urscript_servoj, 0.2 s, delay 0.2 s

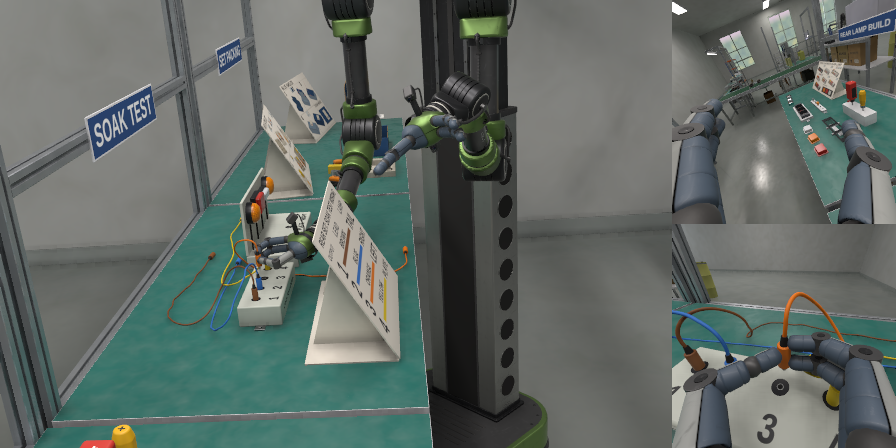R joints -32 -11 81 70 23 29, 533 -126 899, 85 -50 -19, -49 -87 8, 5, tips 0 -11 127, 12 12 130, -12 11 131. L joints 31 0 131 34 -68 46, 571 464 1253, 81 58 -7, 50 -75 -43, 126, tips 0 75 145, 12 -74 147, -12 -74 147. Torso joints 734. Base. Camera 1474 1314 1556, -61 -73 -32, -75 66 -9
servoj([-0.5666, -0.2006, 1.4164, 1.2241, 0.4064, 0.5121]) # right
rq_move(245) # right
set_thumb([0.000, -0.011, 0.127]) # right
set_index([0.012, 0.012, 0.130]) # right
set_middle([-0.012, 0.011, 0.131]) # right
servoj([0.5471, 0.0021, 2.2947, 0.6001, -1.1943, 0.8009]) # left
rq_move(0) # left
set_thumb([0.000, 0.075, 0.145]) # left
set_index([0.012, -0.074, 0.147]) # left
set_middle([-0.012, -0.074, 0.147]) # left
set_torso([0.734])
set_base([0.000, 0.000, 0.0000])

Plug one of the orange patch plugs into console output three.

servoj([-0.5784, -0.1771, 1.3642, 1.2201, 0.4124, 0.5086]) # right
rq_move(255) # right
set_thumb([0.000, 0.007, 0.114]) # right
set_index([0.012, -0.004, 0.121]) # right
set_middle([-0.012, -0.005, 0.120]) # right
servoj([0.5442, 0.0054, 2.2914, 0.5970, -1.1939, 0.8027]) # left
set_base([0.000, 0.000, -0.0001])
